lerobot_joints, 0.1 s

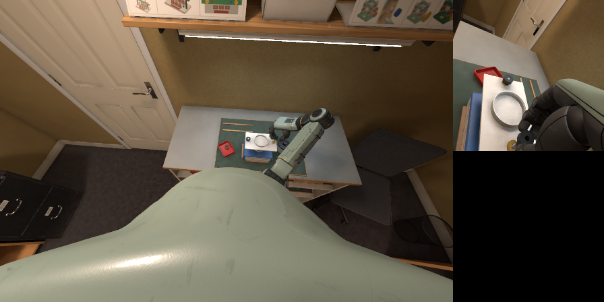R joints 40 31 82 39 -110 -78, 574 -259 206, 0 0 -100, 61 79 0, 17, tips 20 38 148, 31 74 150, 8 74 150, -13 52 67. Torso joints 833. Camera 95 3 915, 47 2 -88, 4 -100 0
{"j1.pos": 40.3, "j2.pos": 30.7, "j3.pos": 82.4, "j4.pos": 39.5, "j5.pos": -109.7, "j6.pos": -77.5, "grip.pos": 14, "thumb_x.pos": 19.7, "thumb_y.pos": 38.3, "thumb_z.pos": 148.4, "index_x.pos": 30.9, "index_y.pos": 73.9, "index_z.pos": 149.5, "middle_x.pos": 8.2, "middle_y.pos": 74.3, "middle_z.pos": 149.8, "ring_x.pos": -13.4, "ring_y.pos": 52.2, "ring_z.pos": 67.4, "t1.pos": 833.4}

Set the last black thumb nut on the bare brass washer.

{"j1.pos": 40.1, "j2.pos": 30.7, "j3.pos": 82.1, "j4.pos": 39.4, "j5.pos": -109.6, "j6.pos": -78.1, "grip.pos": 2, "thumb_x.pos": 20.1, "thumb_y.pos": 52.0, "thumb_z.pos": 144.4, "index_x.pos": 29.7, "index_y.pos": 67.3, "index_z.pos": 147.4, "middle_x.pos": 7.8, "middle_y.pos": 67.4, "middle_z.pos": 147.4, "ring_x.pos": -13.4, "ring_y.pos": 52.3, "ring_z.pos": 67.4, "t1.pos": 833.4}
